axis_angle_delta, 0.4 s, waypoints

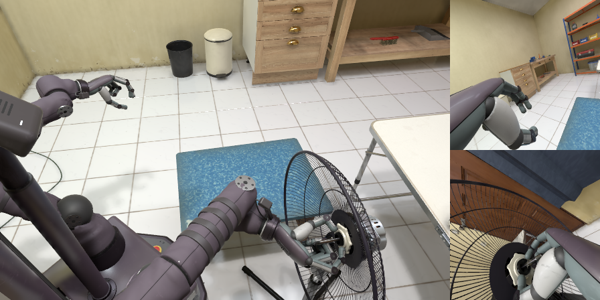R 350 -548 800, 72 -69 6, -64 -70 -32, 19, tips 14 17 122, 15 66 123, 6 36 71, -9 34 62, -22 34 56. L 427 300 794, 50 -30 -81, -87 -17 -47, 34, tips 15 -17 139, 24 -66 140, 6 -66 141, -9 -32 70, -22 -32 62. Camera -80 -558 1406, 57 45 -69, 61 -79 -2

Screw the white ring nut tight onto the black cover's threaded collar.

right position: 0.1 -0.1 0.0; rotation: 0.75 -0.67 0.00 19.1; gripper: 0.4; thumb: 0.3 1.5 -0.4; index: 0.3 -1.5 -0.7; middle: 0.0 0.0 -0.1; ring: 0.0 0.0 -0.1; little: 0.0 0.0 0.0
left position: 0.0 0.0 0.0; rotation: -0.15 0.99 -0.01 0.1; gripper: 3.4; thumb: 0.0 0.0 0.0; index: 0.0 0.0 0.0; middle: 0.0 0.0 0.0; ring: 0.0 0.0 0.0; little: 0.0 0.0 0.0
